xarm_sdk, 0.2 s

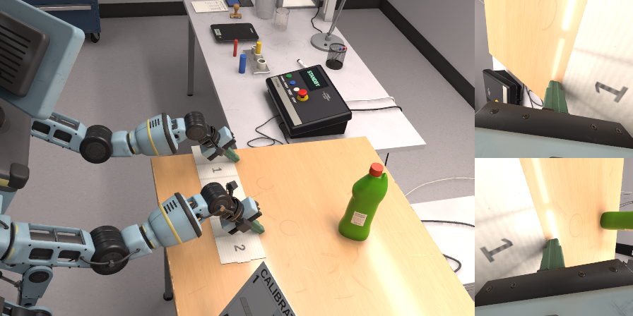R 800 -167 15, 67 -1 -74, 74 -2 67, 0. L 804 146 15, 67 -2 -74, -74 1 -68, 0. Base. Camera 414 -1038 1154, 23 70 -67, 97 -24 8
right.set_servo_cartesian([800.1, -166.5, 15.2, 137.7, -0.3, 88.7])
right.set_gripper_position(0)
left.set_servo_cartesian([804.0, 145.9, 15.2, -137.5, -0.4, -91.0])
left.set_gripper_position(0)
base.move(0.0, 0.0, 0.0)

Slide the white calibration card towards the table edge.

right.set_servo_cartesian([780.4, -165.8, 11.3, 138.4, -0.4, 88.6])
right.set_gripper_position(4)
left.set_servo_cartesian([784.2, 146.7, 12.3, -138.0, -0.5, -90.9])
left.set_gripper_position(3)
base.move(-0.2, -0.2, 0.0)
